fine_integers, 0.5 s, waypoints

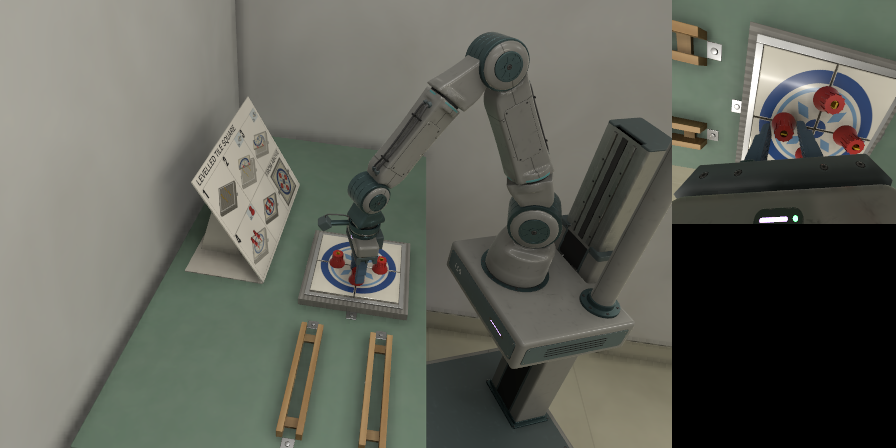R 457 -42 60, 0 0 -100, -9 -100 0, 37. Base. Camera 809 797 915, -26 -74 -62, -96 27 7
45662,-4217,6028,31359,-1392,68,3653,0,0,0

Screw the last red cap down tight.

45667,-4205,6009,27746,-14680,104,1774,0,-1,0
